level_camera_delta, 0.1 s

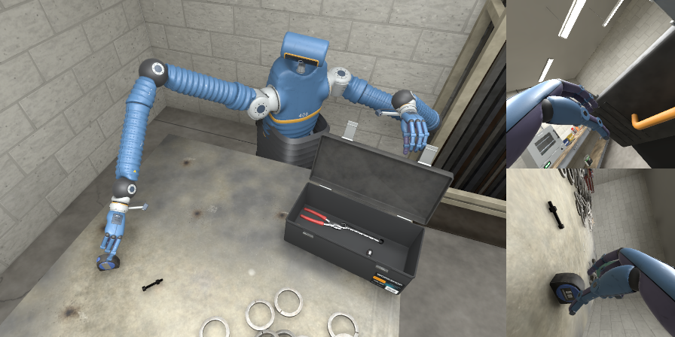R -543 1008 545, -45 78 -43, 33 -30 -90, 43, tips 15 0 143, 15 82 142, 6 35 80, -9 32 70. L 558 752 805, -7 63 -77, 6 77 63, 46, tips 15 -11 144, 23 -72 142, 6 -72 143, -10 -73 137. Camera 1086, -1 72 69, 100 1 0

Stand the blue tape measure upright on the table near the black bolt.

R509466508500500500499t500500500i500500500m500500501r500500500 L500500500500500500499t500500500i500500500m500500500r500501500
